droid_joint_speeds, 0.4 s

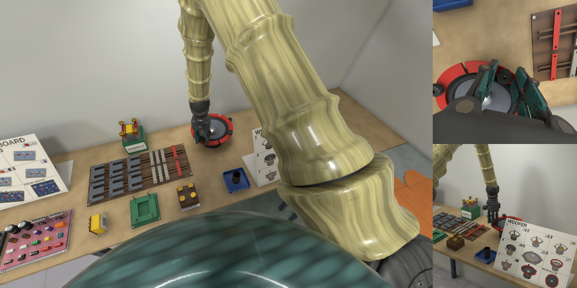R joints 124 -8 1 106 13 -18 23, 703 -154 132, 0 0 -100, 47 88 0, 37. Torso joints 785. Base. Head -19 52. Camera 121 -25 847, 58 -20 -79, -33 -94 0

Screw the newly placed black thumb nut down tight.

[-0.01, 0.24, 0.20, 0.00, -0.97, 0.01, -1.25, 0.67, 0.000, 0.000, 0.000, 0.000, 0.00, 0.00]
